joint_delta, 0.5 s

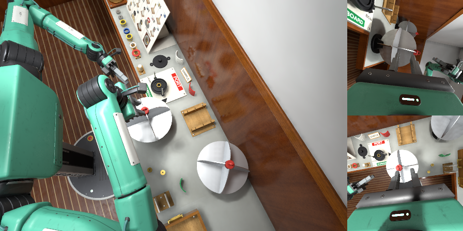R joints 102 18 -77 118 -93 97 86, 461 23 391, 36 10 -93, 24 -97 -1, 30. L joints -52 69 16 136 -11 14 -29, 388 255 197, 61 -78 -14, 9 -11 99, 30. Torso joints 724. Base. Camera 536 -229 1021, 6 31 -95, 99 -16 1

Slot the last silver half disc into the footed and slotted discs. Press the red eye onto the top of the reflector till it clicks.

R504501498499503498499500 L448499575495504524521500 B500500500
